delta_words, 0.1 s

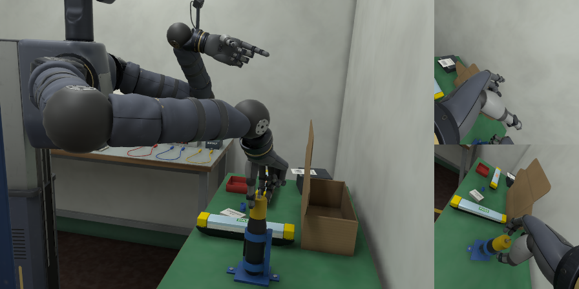R 108 319 798, 0 100 0, 51 0 86, 50, tips 15 14 125, 24 79 125, 6 79 126, -10 40 66, -21 39 60. L 89 -1 1049, 59 14 -79, -78 -17 -61, 72, tips 15 12 123, 16 -105 124, 6 -43 75, -10 -40 66, -21 -39 60. Base. Camera 516, 1 24 97, 100 -5 0

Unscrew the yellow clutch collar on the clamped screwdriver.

R right 1 down 11 cw 6 open 1t500500500i500500500m500500500r500500500l501500499 L right 0 close 1t500500500i500500500m500500500r500500501l500500500 B500500500
